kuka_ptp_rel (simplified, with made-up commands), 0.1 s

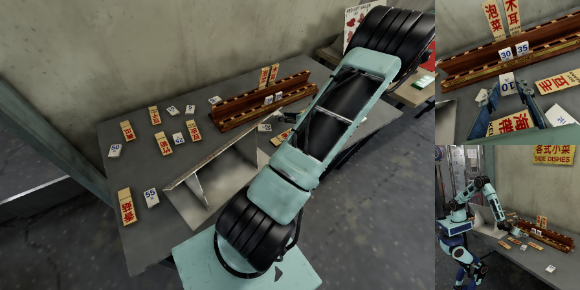R joints 71 48 -5 106 87 55 -144, 382 -461 863, 81 0 -59, -3 -100 -4, 40. Torso joints 332. Base. Camera -15 99 1460, 53 -29 -80, -48 -88 0

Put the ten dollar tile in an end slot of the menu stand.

PTP_REL {A1 -3.40, A2 -2.48, A3 -1.75, A4 0.29, A5 -2.52, A6 -3.79, A7 8.64}
GRIP(29.7)
